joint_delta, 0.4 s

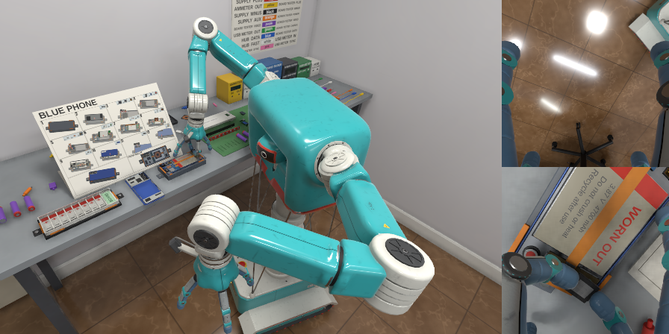R joints -55 146 51 135 88 -50 160, 335 -260 34, 14 -1 -99, 21 -98 4, 18, tips 0 -17 111, 75 0 122, 0 15 112, -77 0 121. L joints 70 89 -51 108 -78 97 -53, 423 413 155, 0 0 -100, 0 -100 0, 126, tips 0 73 123, 73 0 123, 0 -73 123, -73 0 123. Torso joints 324. Base. Camera 500 718 729, -31 -72 -62, -93 36 6

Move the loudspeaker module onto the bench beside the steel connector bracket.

R514489503503519490486485t500505497i500500500m500492495r501500500 B500500500
